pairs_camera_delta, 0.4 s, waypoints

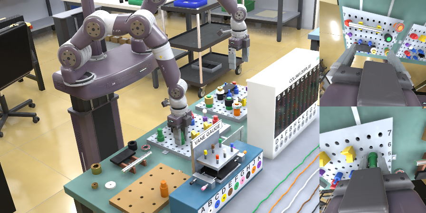R 86 132 1604, 8 88 46, -67 39 -63, 29. L 354 -196 1793, 9 89 45, -67 39 -63, 94. Base. Camera 892, -10 -89 -46

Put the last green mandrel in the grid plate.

R: position x=+0 y=+2 z=+2 rotation rx=-0.1 ry=+0.0 rz=+0.0 grip=+11 | L: position x=+0 y=+0 z=+0 rotation rx=+0.0 ry=+0.0 rz=-0.1 | base forward=+0 left=+0 turn_left=+0.0
